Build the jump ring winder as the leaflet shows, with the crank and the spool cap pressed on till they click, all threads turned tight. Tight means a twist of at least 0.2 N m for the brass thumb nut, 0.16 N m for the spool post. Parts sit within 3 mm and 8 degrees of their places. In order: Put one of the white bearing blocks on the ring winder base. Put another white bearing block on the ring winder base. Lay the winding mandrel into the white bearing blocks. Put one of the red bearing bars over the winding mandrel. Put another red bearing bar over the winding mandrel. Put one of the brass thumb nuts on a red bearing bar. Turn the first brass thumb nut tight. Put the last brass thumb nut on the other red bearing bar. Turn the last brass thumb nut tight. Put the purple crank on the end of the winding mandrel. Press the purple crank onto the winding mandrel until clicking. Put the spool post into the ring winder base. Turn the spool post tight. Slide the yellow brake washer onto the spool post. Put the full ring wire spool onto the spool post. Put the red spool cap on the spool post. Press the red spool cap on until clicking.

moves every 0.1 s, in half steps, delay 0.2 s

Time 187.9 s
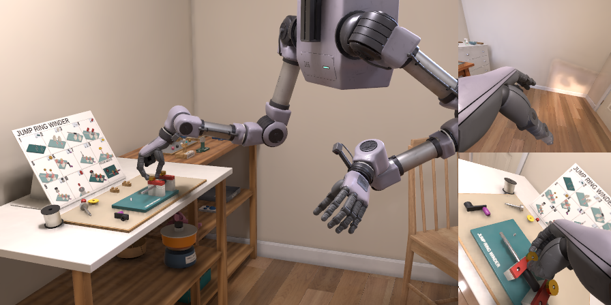C513 R426627708500600500400500497016t513530623i522561625m505560625r488543555l472540550e530592723 L549609558430569482492518598096t515512623i526395624m505394625r484394622l460398603e656559610

R502498501t499500500i500501500m500499500
R502496501t499499500m500500499
R502494501500502500500m500500499
R502490501t500500499i500500499m500500499
R502468501500504504500t500497499i500501499m500502499
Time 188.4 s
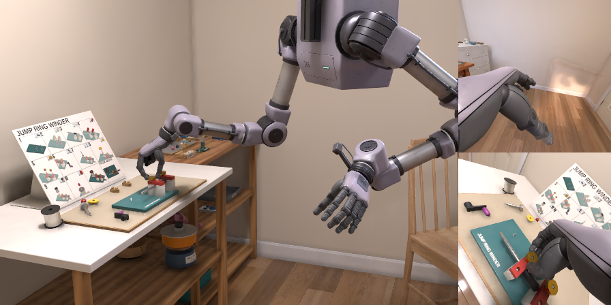C513 R427626708501600500400501497020t512528624i522564625m505563626r488543555l472540550e529592722 L549608558430569482492518598096t515512623i526395624m505394625r484394622l460398603e656559609

R500448493497508512500t501494500i501506500m500507500r500499503l500499503
R486442463494514525500t502493501i501509501m500509500r500497506l501498505
R470452427492520535500r500498507l501497506
R460470399489522540500r500498506l500499505
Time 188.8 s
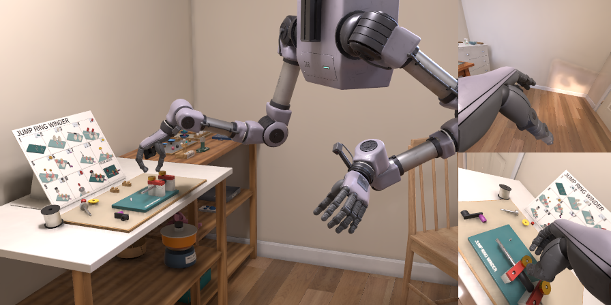C513 R426618707495600499400495501028t513524623i522567625m505567625r488542557l472540552e530592722 L550609558430569482492517598096t515512623i526395624m505394625r484394622l460398603e656559609

R454488389488522537500r500499505l500500504
R449500385491522514500t501500500
R444510387497520486500
R441528392500518469500
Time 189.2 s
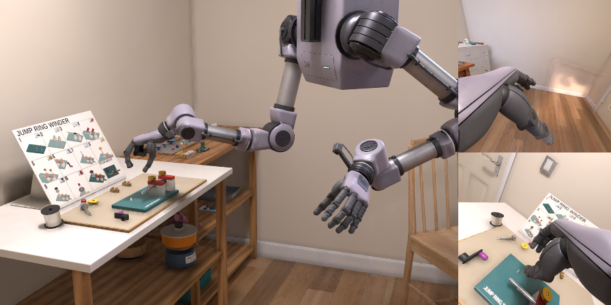C513 R417613687470595494406471518037t514521624i523572625m505572625r489540565l473538558e533592702 L550609558430569482492518598096t515512623i526395624m505394625r484394622l460398603e656559610

R452554411502518466500
R471582444504518467500
R487598475505516470500
R498590496504510479500
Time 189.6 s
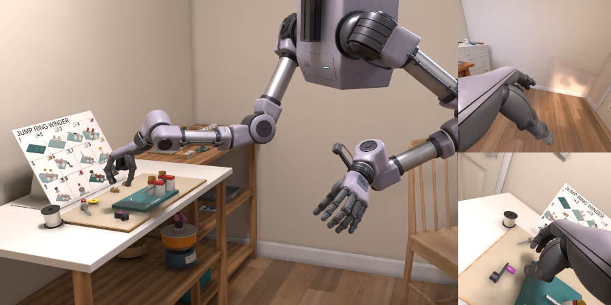C513 R407621666489599497405490531036t515521624i523572625m505572625r489540566l473538559e516582683 L549608558430569482492518598096t515512623i526395624m505394625r484394622l460398603e656559610

R501566503
R503536502
hold
hold
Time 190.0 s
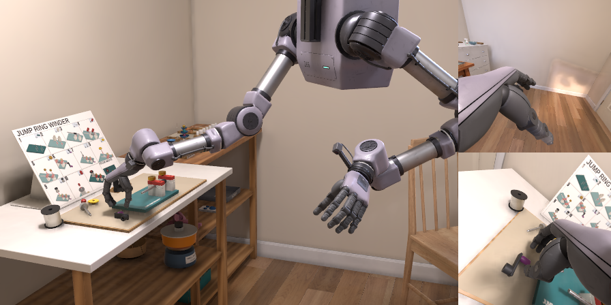C513 R407637665501600500407501537036t515521624i523572625m505572625r489540566l473538559e506575681 L550608558430569482492518598096t515512623i526395624m505394625r484394622l460398603e656559610

hold
R500500500
R500502500t500501500i500499500m500499500
R498512499t500504500i500496500m500496500
R498524499499500502500
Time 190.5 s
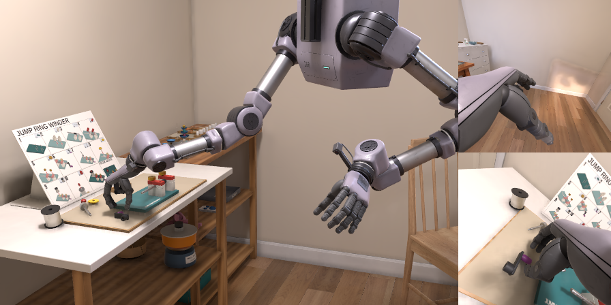C513 R407638665501600500407501536036t515521624i523572625m505572625r489540566l473538559e506575681 L550609558430569482492518598096t515512623i526395624m505394625r484394622l460398603e656559609

R497526501t500504500i500496500m500497500
R500524500i500499500m500499500
Rt501516496i499492498m500493498r500501498l500500499
R500506500t500501500i500499500m500499500r500501500l500500501
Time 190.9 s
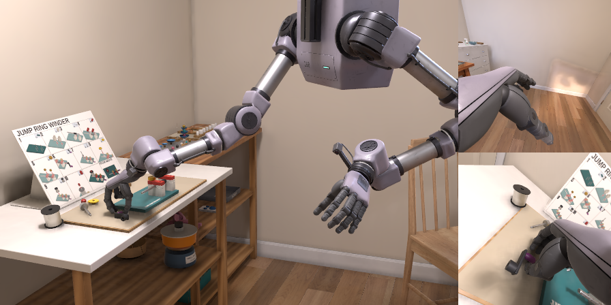C513 R407642665500600500407500536028t515525624i522568625m505568625r489540566l473538559e505575682 L550609558430569482492518598096t515512623i526395624m505394625r484394622l460398603e656559609

Rt500507498i500496499m500496499l500499500
Rt499493502i500503501m500503501r500500501l500500501
Rm500502501
Ri500503501
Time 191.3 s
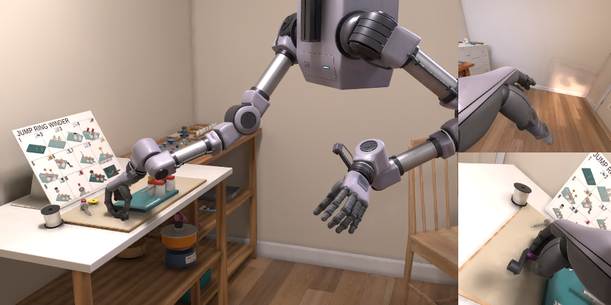C513 R407643665500600500407500536017t515532623i522564624m505564624r489541566l473538559e504574682 L550609558430569482492518598096t515512623i526395624m505394625r484394622l460398603e656559609

Rt500501501i500498501m500497501
Rt500505500i500496500m500496500
Ri499494500m500495500
Rt500505500i499494500m500495500
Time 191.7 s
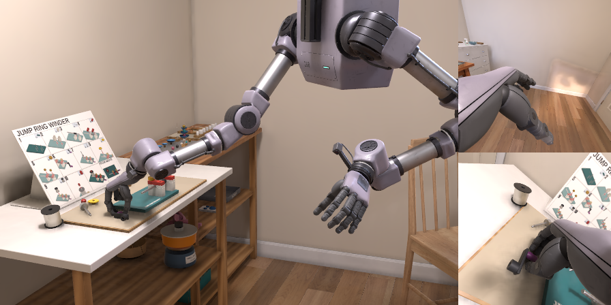C513 R407643665500600500407500536022t515528624i522565626m505565625r489541566l473538560e504574682 L550609558430569482492518598096t515512623i526395624m505394625r484394622l460398603e656559609

Rt500504500i499494500m500495500
Rt500504500i499494500m500495500
Rt501505499i500496499m500498499
Rt502515495i499492497m500494497r500500498l500500498
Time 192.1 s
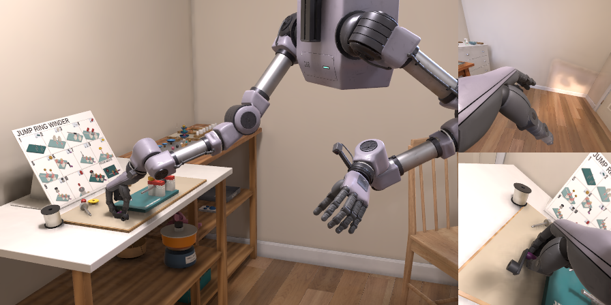C513 R407643665500600500407500536012t515533625i522559626m505560626r489541566l473538560e504574682 L550609558430569482492517598096t515512623i526395624m505394625r484394622l460398603e656559609

Rt503524490i499488494m500490494r500500497
Rt503525489i499487494m500489494l500500497
R500484500t503525489i499485494m500488494r500500497
R500458500501500503500t503525490m500488495r500500497l500500498
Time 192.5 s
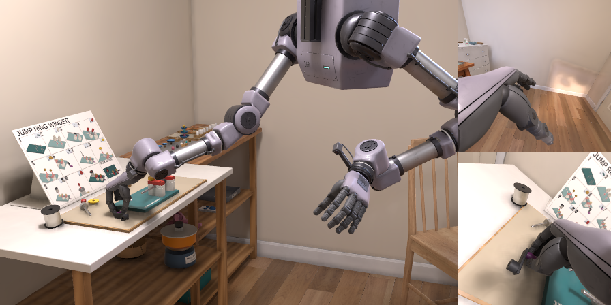C513 R407643665500600500407500536009t515535624i521559625m505559625r489541563l473538558e504574682 L550609558430569482492518598096t515512623i526395624m505394625r484394622l460398603e656559609

R503428507501500510500l500500498
R511406521499500516500r500500497l500500498
R524410548500500519500
R535434579499500521500r500501497l500501498
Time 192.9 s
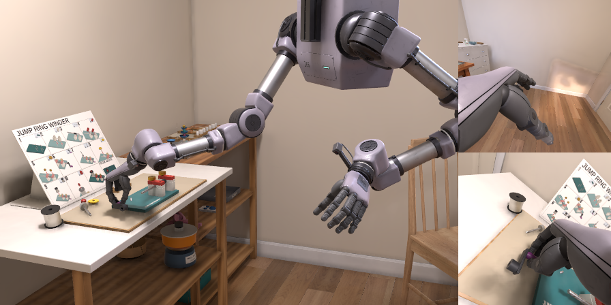C513 R407633666496600500407496536009t515535624i521558625m505558625r489541560l473538555e508577682 L549608558430569482492518598096t515512623i526395624m505394625r484394622l460398603e656559609

R544456606501502522500
R550470619499502523500
R550480619499502523500r500501499l500501498
R550486619499500523500
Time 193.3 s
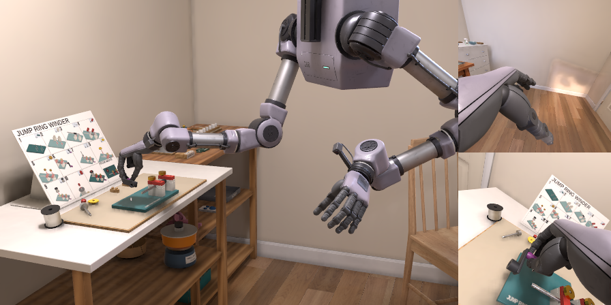C513 R414620682481598499409482537009t515535624i521558625m505558625r488541557l473539553e522587689 L550609558430569482492517598096t515512623i526395624m505394625r484394622l460398603e656559609

R549490618501500513500
R546492619502502497500
R541494618503502483500
R541500618504502474500
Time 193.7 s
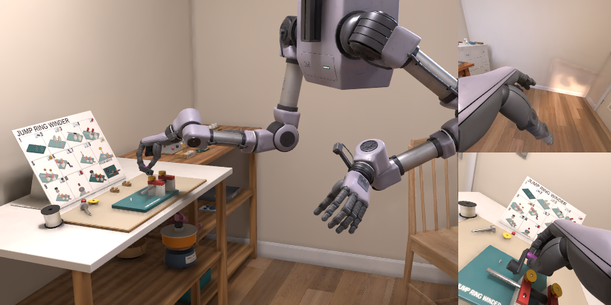C513 R423617707469595499412472537009t515535624i521558625m505558625r488542556l472540551e538594710 L550609558430569482492517598096t515512623i526395624m505394625r484394622l460398603e657559609

R541506615505502473500
R542510617505502473500
R535528602505502473500
R524556574505502473500
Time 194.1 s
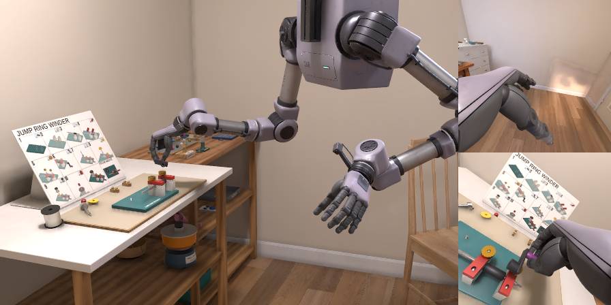C513 R432617731485599502409485538009t515535624i521558625m505558625r488542556l472540551e540591737 L550608558430569482492517598096t515512623i526395624m505394625r484394622l460398603e657559609

R511572535504502479500
R501566503502502489500
R498546492
R497522493501500498500
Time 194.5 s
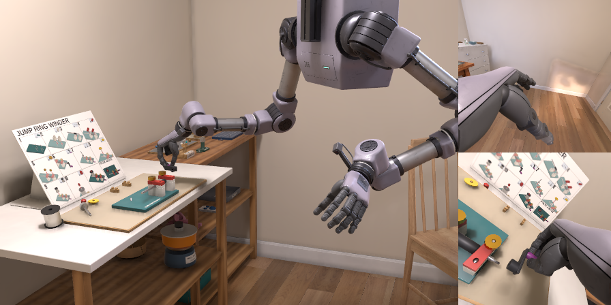C513 R437629744502600505408500539009t515535624i521558625m505558625r488542556l472540551e539585752 L550609558430569482492517598096t515512623i526395624m505394625r484394622l460398603e657559609

hold
hold
hold
R501500498501500503500
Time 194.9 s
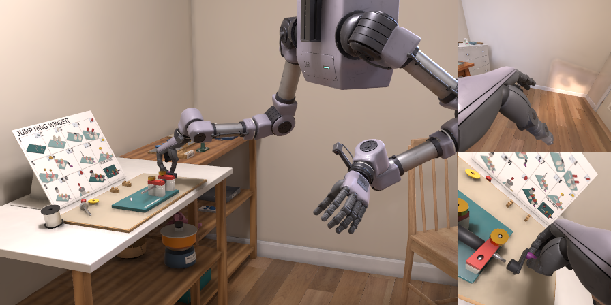C513 R437633743503600505408500539009t515535624i521558625m505558625r488542556l472540551e539587747 L550609558430569482492517598096t515512623i526395624m505394625r484394622l460398603e656559610

R499498497502500504500
R499498494
R496500491
R496500491
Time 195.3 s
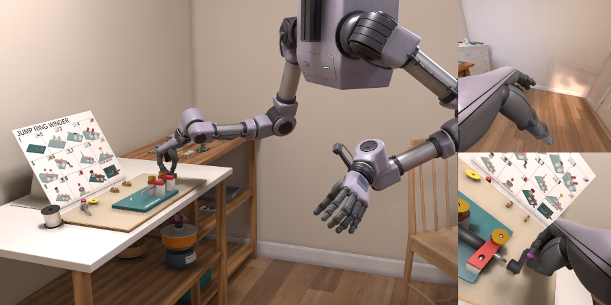C513 R437633743501600506408499539009t515535624i521558625m505558625r488542556l472540551e539587747 L550609558430569482492518598096t515512623i526395624m505394625r484394622l460398603e656559609

R496500491
R496500491
R495500490
R495498490
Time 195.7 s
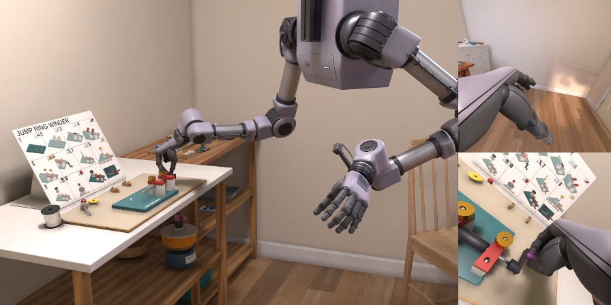C513 R436633741501600507408499539009t515535624i521558625m505558625r488542556l472540551e539588744 L550609558430569482492518598096t515512623i526395624m505394625r484394622l460398603e656559609

R495498490
R497500493
hold
hold
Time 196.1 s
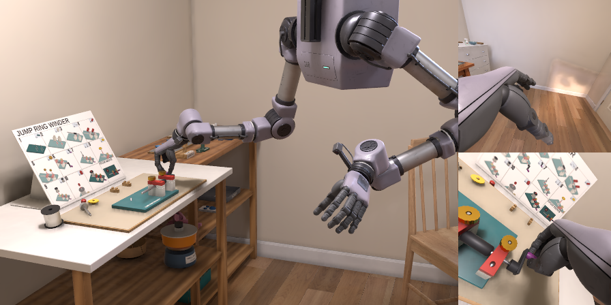C513 R435633739501600506408498539009t515535624i521558625m505558625r488542556l472540551e538589742 L550609558430569482492518598096t515512623i526395624m505394625r484394622l460398603e656559610

hold
R498500499t502520493i499488496m500490495r500501499l500501499
R498502499t502517494i499490496m500492496
R500508500t502515495i499491497m500493497
R503514499t502513496i499492497m500494497
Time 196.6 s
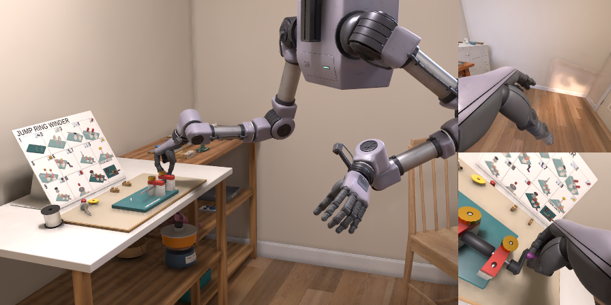C513 R435633739501600506408498539009t515534624i521558626m505558625r488543556l472540551e538589741 L550609558430569482492517598096t515512623i526395624m505394625r484394622l460398603e656559609

R506522499t502512497i499493498m500494498
R507526497t501511497
R510528495t501510498
R513526494t501508498m500494497
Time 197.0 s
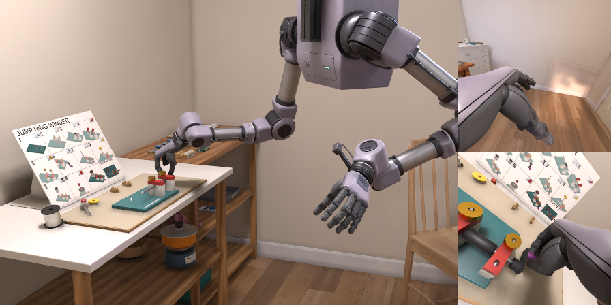C513 R435636738501600506408499539010t515535624i521559626m505559626r488543555l472541550e538589740 L549609558430569482492518598096t515512623i526395624m505394625r484394622l460398603e656559609

R515522495m500497498
R514520497t502506498i500496498m500500499r500499501l500499501
R511518497r500499502l500499502
hold
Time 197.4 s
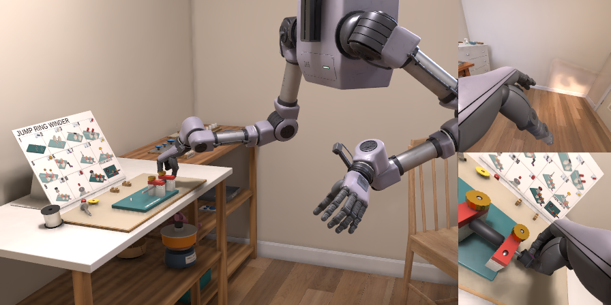C513 R437640737501600506408498539006t514536624i521557626m505556624r488543555l472541550e540590739 L549609558430569482492517598096t515512623i526395624m505394625r484394622l460398603e656559609

Rr500499502
hold
R500500500i500495499m500500501r500500501
hold
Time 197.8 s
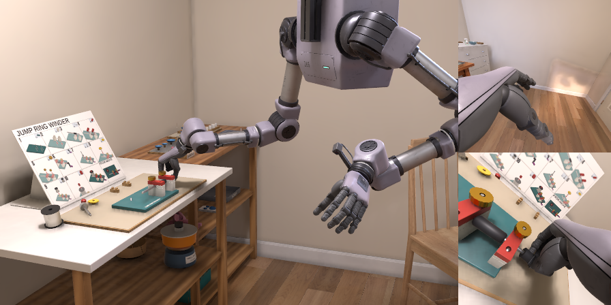C513 R438640737501600506408498539006t514536623i521558625m505556624r488542558l472540552e541591739 L549609558430569482492517598096t515512623i526395624m505394625r484394622l460398603e656559609

R500502500t502504500m500499500
hold
hold
R500500500t501505499
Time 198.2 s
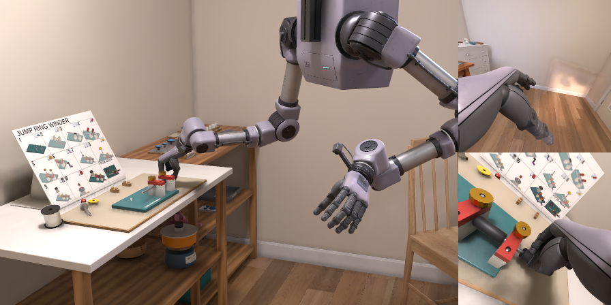C513 R438640737501600506408499539006t515536624i521557626m505556624r488542558l472540552e541591739 L550609558430569482492517598096t515512623i526395624m505394625r484394622l460398603e656559609

hold
hold
hold
R500500500
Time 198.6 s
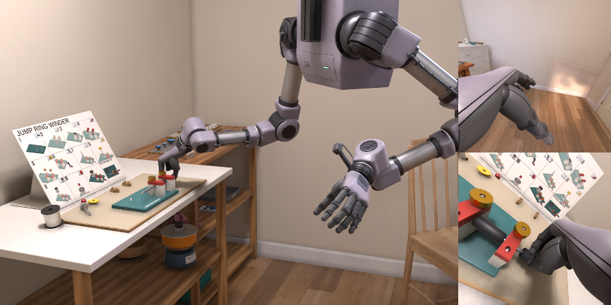C513 R438640737501600506408499539005t515536624i521557625m505556624r488542558l472540552e541591739 L550609558430569482492517598096t515512623i526395624m505394625r484394622l460398603e656559609

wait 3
Rt501504499i500497499
Rt500502500i500499500
Rt500499500i500501500
Rm500501500
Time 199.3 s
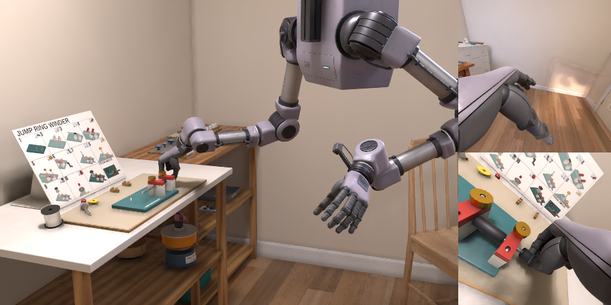C513 R439640737501600506408499539005t515536624i521557625m505556624r488542558l472540552e541590739 L550609558430569482492517598096t515512623i526395624m505394625r484394622l460398603e656559609

Rt500499500i500501500m500502500
Rt500499500i500501500
Rt500497500i500503500m500503500
Rt500493500i501507500m500506501r500499502l500499501
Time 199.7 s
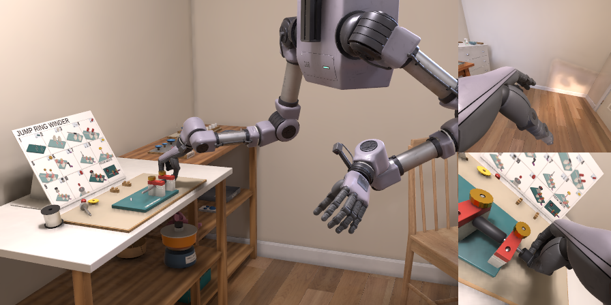C513 R438640737501600506408499539007t514535624i521558625m505557624r488542558l472540552e541590739 L550609558430569482492518598096t515512623i526395624m505394625r484394622l460398603e656559609

Rt501488500i501510500m500510501r500499504l500499504
Rt501485500i501511500m500512501r500499505l500498505
Rt501488500i501511500m500512500r500499505l500499505
Rt500490500i501511500m500512500
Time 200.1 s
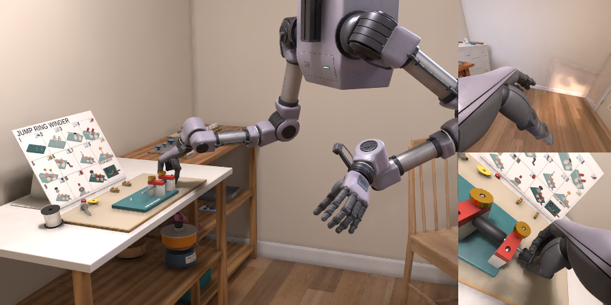C513 R438640737501600506408499539025t515526624i522566625m505565625r489541561l473539555e541591739 L550609558430569482492518598096t515512623i526395624m505394625r484394622l460398603e656559609

Rt500491500i501511500m500511500l500500502
Rt500490500i501511500m500511500r500500501
Rt500490500i501511500m500511500
Rt500490500i501510500m500511500
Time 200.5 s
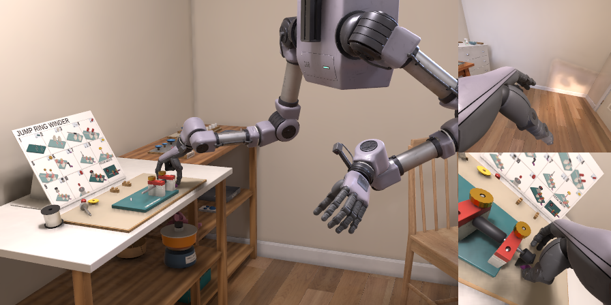C513 R438640737501600506408499539053t515512624i524580626m505580625r489540565l473538559e541591739 L550608558430569482492518598096t515512623i526395624m505394625r484394622l460398603e656559609

Rm500507500
hold
Rt500499500
R503506499
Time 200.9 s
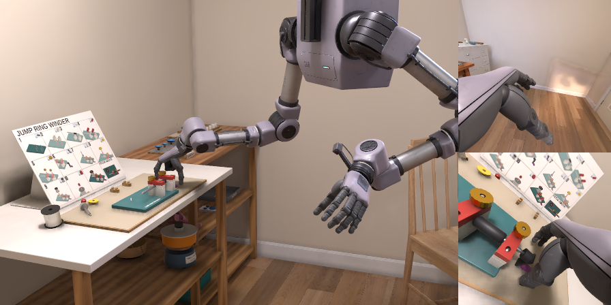C513 R438640737501600506408499539076t515501624i525592626m505592625r489540566l473538559e541591739 L550609558430569482492518598096t515512623i526395624m505394625r484394622l460398603e656559609

R506512499
R509512496
R509506496
R508500495
R508494495
